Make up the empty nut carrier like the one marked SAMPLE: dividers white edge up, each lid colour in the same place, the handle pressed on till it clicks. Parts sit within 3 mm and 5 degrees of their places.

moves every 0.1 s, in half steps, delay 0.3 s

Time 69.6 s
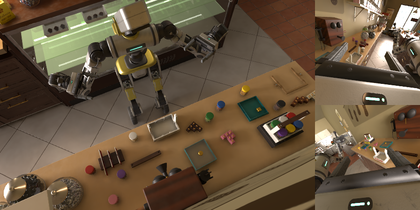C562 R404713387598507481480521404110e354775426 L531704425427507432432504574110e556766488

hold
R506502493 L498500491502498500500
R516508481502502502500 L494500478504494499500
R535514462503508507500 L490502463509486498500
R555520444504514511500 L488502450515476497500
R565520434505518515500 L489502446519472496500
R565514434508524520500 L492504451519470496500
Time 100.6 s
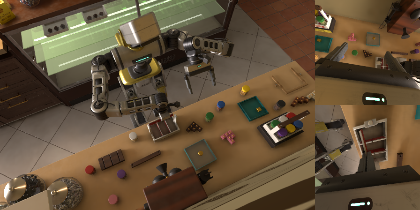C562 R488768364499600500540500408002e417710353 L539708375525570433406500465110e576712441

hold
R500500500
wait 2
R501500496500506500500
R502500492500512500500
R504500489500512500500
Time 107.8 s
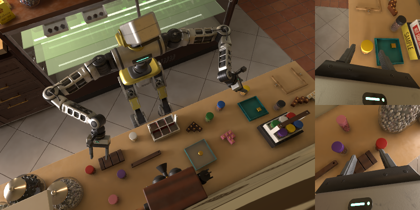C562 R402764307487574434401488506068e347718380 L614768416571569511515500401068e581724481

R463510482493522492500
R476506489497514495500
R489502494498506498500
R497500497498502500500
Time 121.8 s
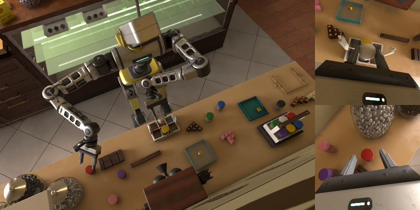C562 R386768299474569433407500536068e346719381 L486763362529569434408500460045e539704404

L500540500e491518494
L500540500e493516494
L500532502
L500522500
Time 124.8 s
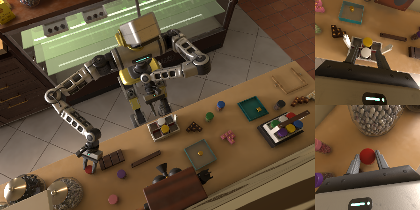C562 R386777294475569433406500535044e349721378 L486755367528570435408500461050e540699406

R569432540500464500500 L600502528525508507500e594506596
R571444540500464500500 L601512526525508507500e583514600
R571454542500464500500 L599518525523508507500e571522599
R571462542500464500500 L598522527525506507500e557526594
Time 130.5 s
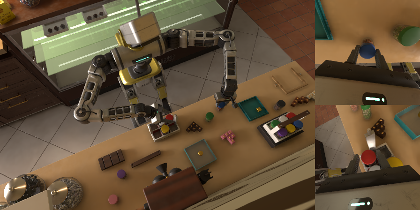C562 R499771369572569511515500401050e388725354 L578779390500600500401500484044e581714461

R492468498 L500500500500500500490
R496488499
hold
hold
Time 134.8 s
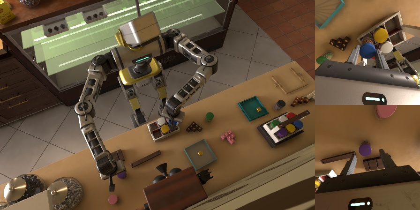C562 R430768288500600500409500460068e396712353 L503767357500600500407500536044e550707410

L500532500
L500520500
L500510500
hold
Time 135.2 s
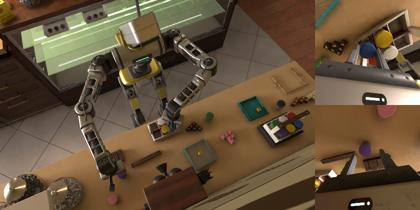C562 R430768289500600500409500460068e396712353 L503775357500600500407500536044e550710410

hold
L500502500500500500510
L500502500500500500506
hold
hold
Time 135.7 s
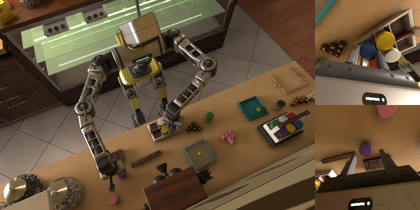C562 R430768289500600500409500460068e396712353 L503778357500600500407500536044e550712410

L500490500
L500476500
L506454501498500500500
L513428505496498501500
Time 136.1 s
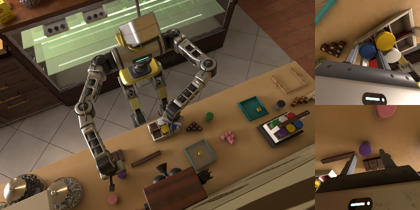C562 R430768289500600500409500460068e396712353 L503778357500600500407500536050e550712410

L523410509491498502500
L530404511489496502500
L546416516485494503518
L565440522476492505500
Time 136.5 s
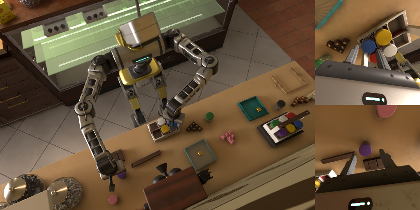C562 R430768288500600500409500460068e396712353 L504768357500600499407500536050e552707412

L580476529472490508500
L587510531470488508500
L588532529470488508500
L585542531470488508500e555538616
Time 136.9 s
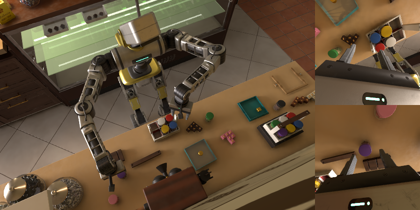C562 R429768288500600500409500460068e396712353 L514751360497599485405502532068e562700424

L587544531470488508500
L587542531470490508500
L585542531470490506500
L582540530470488506500
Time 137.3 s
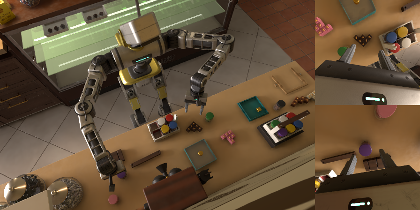C562 R430768288500600500409500460068e396712353 L534756367494592462403502522068e577707448

L568532525476490505500
L548522516485494505500
L527512508491496502500
hold
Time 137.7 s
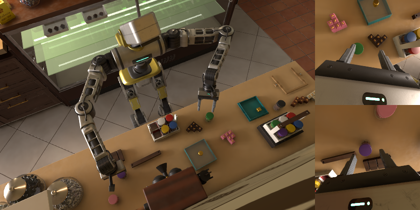C562 R430768289500600500409500460068e396712353 L552765374493581441401501514068e582716473

L502502500
L500500500500500500500
hold
L499506496
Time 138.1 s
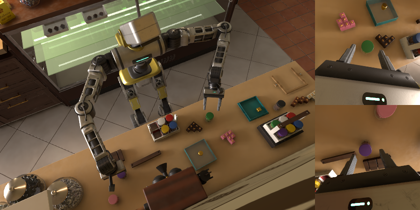C562 R430768289500600500409500460068e396712353 L559768376493576435401500511068e581718481

L496520489
L496534481
L495542474
L495540474
L496530481
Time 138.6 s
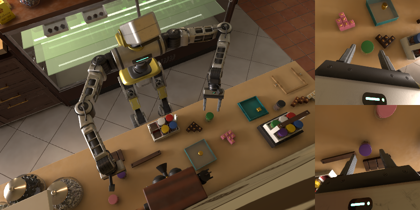C562 R430768289500600500409500460068e396712353 L559770375493576435401500511068e581719480

L498518489
hold
hold
L500500500500500500469
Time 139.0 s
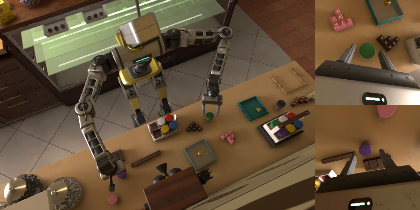C562 R430768288500600500409500460068e396712353 L558778370493576435401500511068e582721473

hold
hold
hold
hold
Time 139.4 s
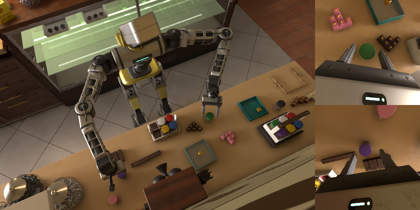C562 R430768289500600500409500460068e396712353 L558779370493576435401500511063e582721473

hold
L498484500500500500490e500490498
L494464499500502500500e500486500
L484434497500504500500e502482502
L472412496500508500500e498478500
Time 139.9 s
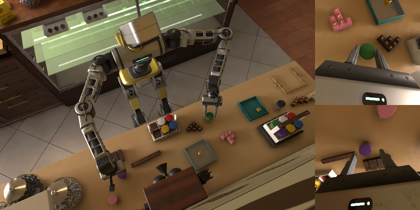C562 R430768289500600500409500460068e396712353 L558779370493576435401500511045e582721473

L464400494500510500500e500476492
L459398493500512500500e499476484
L447404491500514500500e499470475
L433416490500518500500
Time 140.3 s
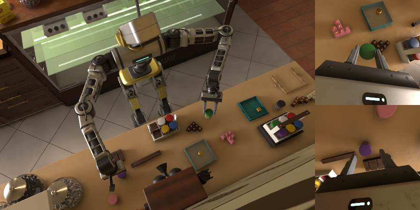C562 R430768289500600500409500460068e396712353 L553763369490576435401500515045e582717473

L413436485500522500500
L399456482500526502500
L393478483500530502500
L389490482500530500500e485482429
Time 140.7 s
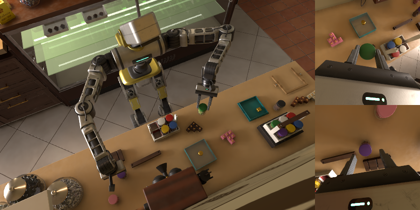C562 R430768289500600500409500460068e396712353 L540743367483576437404501527045e581711467

L387496482498530500500e479482426
L387498484500530500500e475486425
L389502484500530502500e466490421
L391510483500530502500e462492422
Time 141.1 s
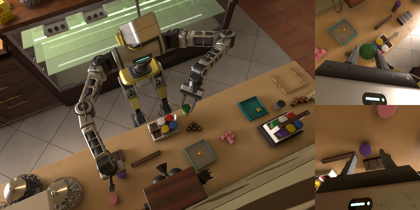C562 R430768288500600500409500460068e396712353 L516739363470576442412500547045e579706453

L397530486500528500500e461504426
L404546488500526500500
L419564489500522500500
L435572490500518502500
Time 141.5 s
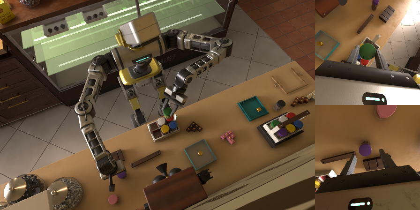C562 R430768289500600500409500460068e396712353 L492740360457576451425500566045e572704435

L456558495498512502500
L476538497498506500500
L490518500500502500500
L498506500
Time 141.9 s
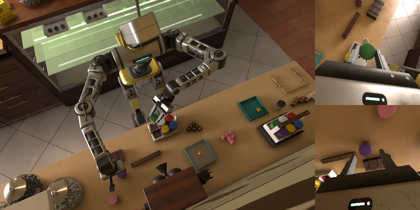C562 R429768288500600500409500460068e396712353 L475754358449576459436500577045e563710422

hold
L500500500
L500502500
L500512500500502500500
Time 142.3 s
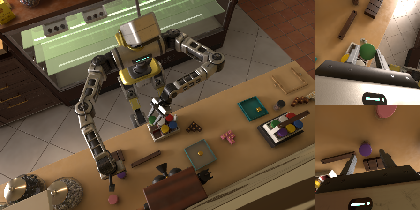C562 R430768288500600500409500460068e396712353 L473758357449576459438500578045e561713419

L500524502
L500536502
L500544500
L500544500
L500540500
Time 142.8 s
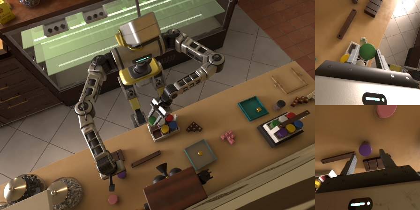C562 R430768289500600500409500460068e396712353 L473761358449576460438500579045e561714419

L500540500e497516497
L500540500e497514497
L500532500
L502522500
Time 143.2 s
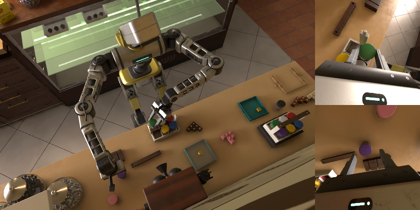C562 R430768289500600500409500460068e396712353 L473770358448576460438500579045e561719419

hold
L500502500
hold
hold
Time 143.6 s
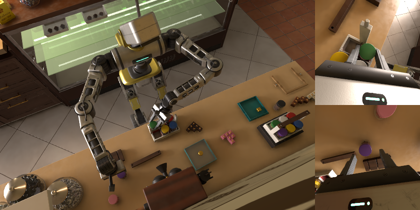C562 R430768289500600500409500460068e396712353 L473777358448576460438500579045e560722418

R505514503 L500502500500500500510
R509528504 L500502500500500500505
R507542504
R505548503 L500498500
R502542502 L500488500
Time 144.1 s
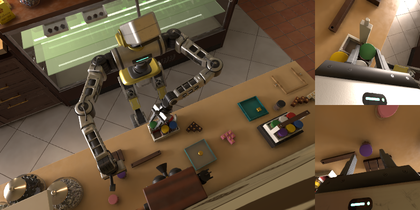C562 R430770289500600500409500460068e396712353 L473777358448575459438500579054e560723418

R500528500500500500469 L500474500
R500512500 L503450503
L507432506
R500500500 L510426508
